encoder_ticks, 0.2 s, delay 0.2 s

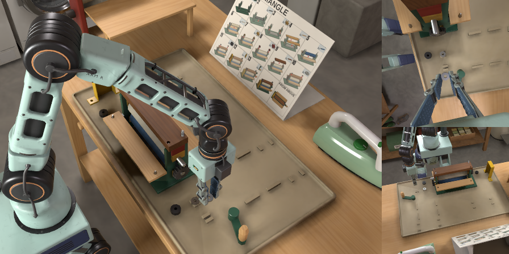R joints 27 15 -2 117 1 49 -124, 389 -194 132, -1 1 -100, 100 7 0, 23. Torso joints 368. Base. Camera -9 -695 1112, 37 55 -75, 83 -56 0
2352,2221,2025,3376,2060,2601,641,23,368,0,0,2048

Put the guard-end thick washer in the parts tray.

2365,2315,2043,3423,2053,2451,694,0,368,0,0,2048
